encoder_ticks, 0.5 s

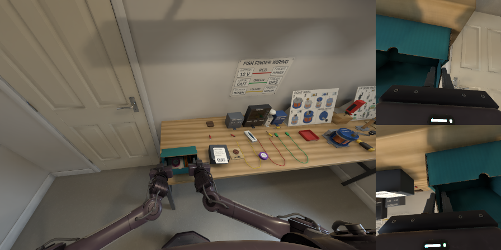R joints 8 29 -61 97 44 -39 33, 516 -104 106, 85 0 -53, 4 100 5, 16. L joints 13 29 -69 96 47 -43 37, 516 92 107, 85 1 -53, -4 100 -6, 16. Torso joints 889. Base. Camera 136 -9 784, 71 -8 -70, -12 -99 0
2134,2374,1349,3151,2544,1604,2424,16,2198,2378,1265,3138,2581,1563,2465,16,889,0,0,2048

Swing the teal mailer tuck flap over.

2120,2393,1342,3190,2565,1596,2403,16,2197,2398,1241,3175,2616,1544,2446,16,889,0,0,2048
